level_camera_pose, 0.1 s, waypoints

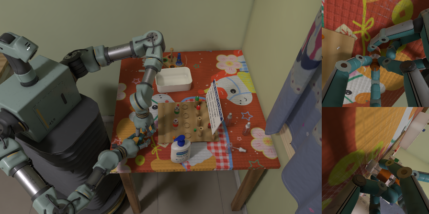R -115 1078 679, 57 45 68, 34 -89 30, 30, tips 0 28 102, 19 6 151, -19 9 152. L -106 1029 688, 0 100 0, -64 0 -77, 14, tips 0 14 146, 13 -8 146, -14 -8 146. Base. Camera 1102, -2 77 64, 100 3 0
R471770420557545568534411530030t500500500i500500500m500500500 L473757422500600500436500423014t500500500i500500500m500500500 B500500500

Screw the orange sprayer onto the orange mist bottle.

R471770420557546568536411530014t500500499i481496493m518493492 L473758422500600500402500482000t500486493i484511490m520507489 B500500501
